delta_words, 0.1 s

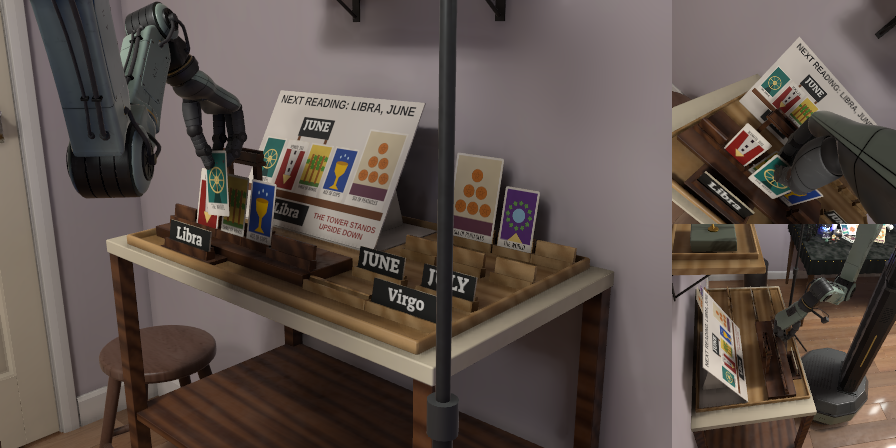R -235 266 1391, 3 99 -13, 66 8 75, 0, tips 19 49 148, 27 64 149, 5 64 148, -16 61 145. Base. Camera 1272, -1 27 96, 100 3 0

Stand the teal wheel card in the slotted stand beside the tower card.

R left 37 up 1 away 39 tipaway 0t500508497i500495498m500499500r500499499 B500500500
